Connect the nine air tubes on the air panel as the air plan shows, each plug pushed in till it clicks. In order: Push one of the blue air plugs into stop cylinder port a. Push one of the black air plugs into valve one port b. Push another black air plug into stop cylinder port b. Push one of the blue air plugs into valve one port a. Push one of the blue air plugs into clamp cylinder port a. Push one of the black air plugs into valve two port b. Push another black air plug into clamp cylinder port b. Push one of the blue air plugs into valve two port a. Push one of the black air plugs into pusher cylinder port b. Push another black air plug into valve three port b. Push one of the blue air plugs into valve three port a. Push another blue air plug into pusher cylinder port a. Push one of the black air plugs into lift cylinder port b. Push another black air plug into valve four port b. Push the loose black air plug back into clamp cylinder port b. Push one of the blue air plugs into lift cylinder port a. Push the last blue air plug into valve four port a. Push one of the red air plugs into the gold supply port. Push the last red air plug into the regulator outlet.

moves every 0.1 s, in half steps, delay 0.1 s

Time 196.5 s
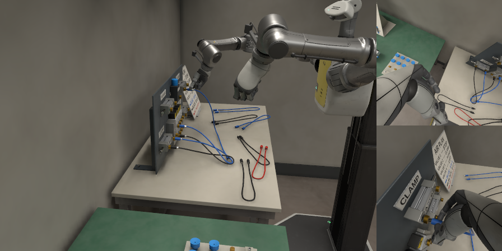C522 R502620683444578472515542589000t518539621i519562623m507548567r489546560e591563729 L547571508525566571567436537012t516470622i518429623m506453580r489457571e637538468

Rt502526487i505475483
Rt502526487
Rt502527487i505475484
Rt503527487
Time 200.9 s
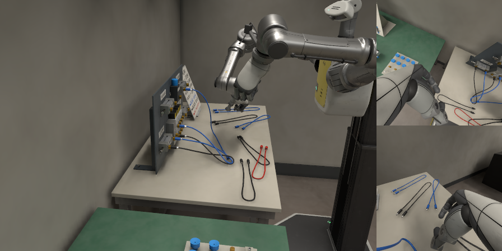C522 R561648668467583545588511545012t516531622i518571623m507547580r489544571e576561695 L547572508525566571567436537012t516470622i518429623m506453580r489457571e637538469

R543594477504540488500
R534584483503534490500
R525572486503526492500
R516552492502516495500
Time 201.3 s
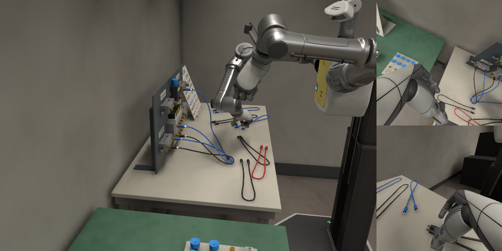C522 R569667664487583555598502520012t516531622i518571623m507547580r489544571e575580690 L546572508525566571567436537012t516470622i518429623m506453580r489457571e637538468

R511534496499510496500
R506518500
hold
hold
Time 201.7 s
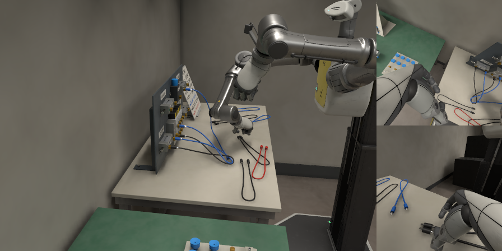C522 R571673663493583556599499514012t516531622i518571623m507547580r489544571e576584690 L547572508525566571567436537012t516470622i518429623m506453580r489457571e637538468

hold
R504508511500496500500
R509520524500494500500
R514532535500490500500
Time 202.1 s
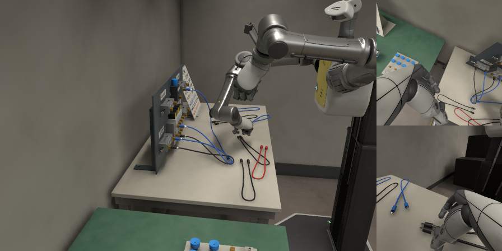C522 R571675665491583555599500516012t516531622i518571623m507547580r489544571e576585691 L546572508525566571567436537012t516470622i518429623m506453580r489457571e637538468

R516536541498490501500
R513534534498492501500
R508528521500494500500
R504524511
